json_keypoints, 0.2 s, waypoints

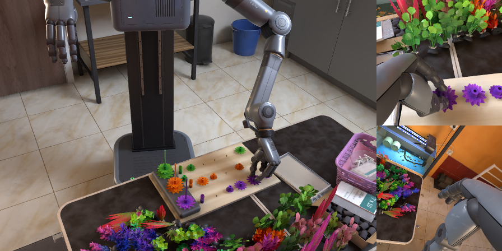R 500 -234 515, 0 0 -100, 100 0 0, 96, tips 17 -13 122, 29 106 123, 6 107 125, -18 107 121. L 550 317 33, 16 -43 -89, -81 -57 13, 1, tips 16 -33 124, 24 -57 125, 6 -44 74, -13 -40 66. Camera 1417 -81 929, -79 14 -60, 15 99 3
{"right": {"points": [500.2, -234.2, 634.6, 442.1, -234.2, 514.6, 558.1, -234.2, 514.5], "thumb": [16.9, -12.7, 121.9], "index": [29.1, 106.0, 123.5], "middle": [5.6, 107.0, 124.6], "ring": [-18.0, 106.8, 121.1]}, "left": {"points": [531.2, 369.6, 139.6, 541.5, 311.6, 34.6, 558.4, 323.3, 31.8], "thumb": [16.3, -33.1, 123.7], "index": [24.4, -57.2, 125.0], "middle": [5.6, -43.5, 74.1], "ring": [-13.1, -40.1, 66.1]}}

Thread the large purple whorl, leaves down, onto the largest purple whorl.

{"right": {"points": [500.3, -234.2, 634.6, 442.2, -234.3, 514.7, 558.2, -234.3, 514.6]}, "left": {"points": [530.1, 369.3, 139.5, 540.5, 311.6, 34.4, 556.8, 322.9, 31.7], "thumb": [17.2, -44.8, 120.9], "index": [23.4, -49.4, 122.4], "middle": [5.6, -43.5, 71.5], "ring": [-13.1, -40.1, 63.2]}}
